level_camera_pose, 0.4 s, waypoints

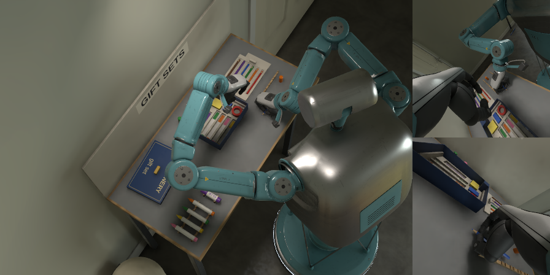R 105 1792 901, 0 100 0, -70 0 71, 0, tips 18 37 106, 19 53 108, 7 44 68. L -2 1567 847, 0 100 -1, -72 -1 -69, 8, tips 18 -31 107, 18 -63 108, 7 -44 74. Base. Camera 1799, -6 91 41, 100 7 0
R526948475500600500430500571000t500500500i500500500m500500500 L499892462500600499428499431008t500500500i500500500m500500500 B500500500

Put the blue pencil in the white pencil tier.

R520942483502600502426501568000t501503498i501496498m500500497 L499887462
